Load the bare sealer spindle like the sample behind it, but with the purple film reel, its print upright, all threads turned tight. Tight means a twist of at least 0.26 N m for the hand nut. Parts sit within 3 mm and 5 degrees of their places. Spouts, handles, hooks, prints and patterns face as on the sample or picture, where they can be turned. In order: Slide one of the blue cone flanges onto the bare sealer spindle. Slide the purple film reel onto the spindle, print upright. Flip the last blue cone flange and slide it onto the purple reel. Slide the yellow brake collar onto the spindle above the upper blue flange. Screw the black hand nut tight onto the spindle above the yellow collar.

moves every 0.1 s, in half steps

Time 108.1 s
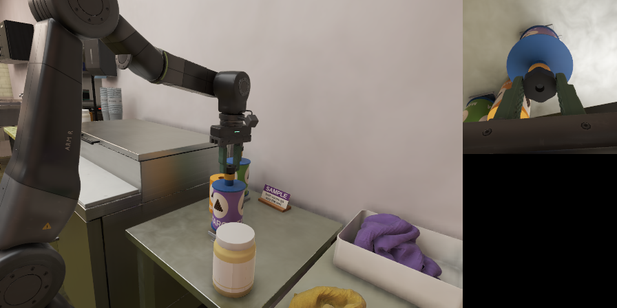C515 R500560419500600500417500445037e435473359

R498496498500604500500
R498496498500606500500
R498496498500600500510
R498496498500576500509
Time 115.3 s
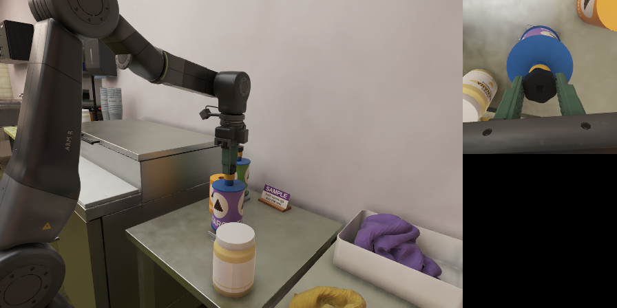C515 R500560419500600500539500592037e435473359

R500498498500538498500
R498498498500564500500
R498500498500590500500
R498500498502604500500
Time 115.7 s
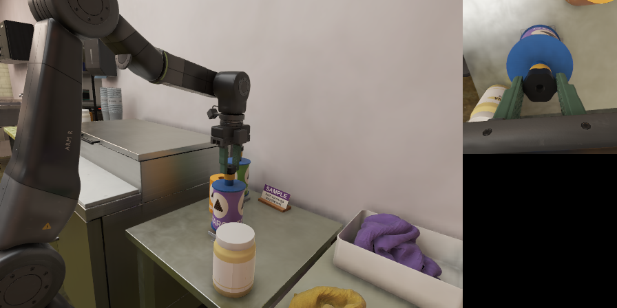C515 R500560419500600499575500566038e435473359

R498498498500464500500
hold
hold
hold
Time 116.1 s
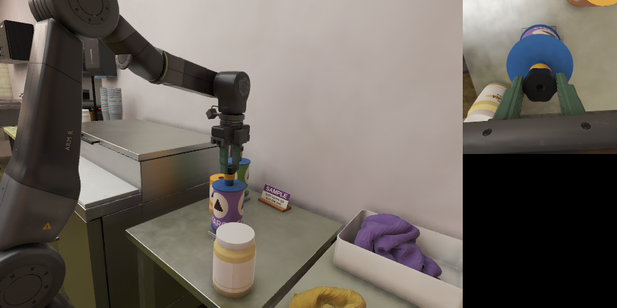C515 R500560419500600499565500576037e435473359

hold
R498498498500524500500
R498498498502544500500
R500498498500536500500
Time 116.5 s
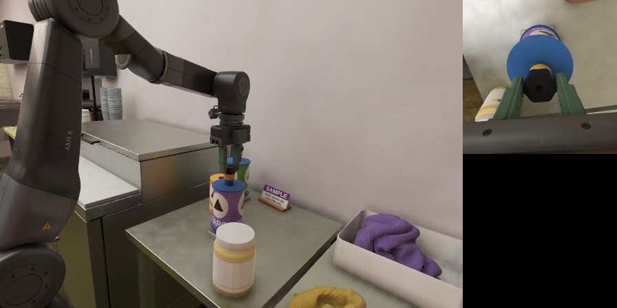C515 R500560419500600500576500566038e435473359

R500498498500516500500
hold
hold
R500498498500516500500
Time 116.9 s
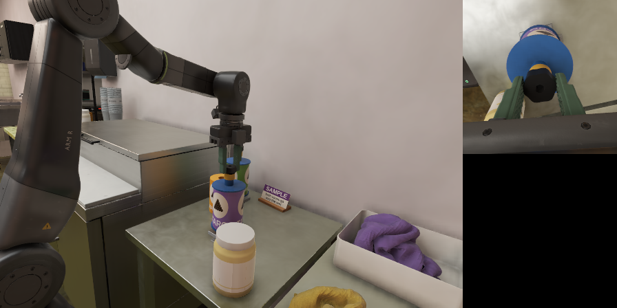C515 R500560419500600500579500561037e435473359

R500498498500526500500
R498498498500520500500
hold
hold
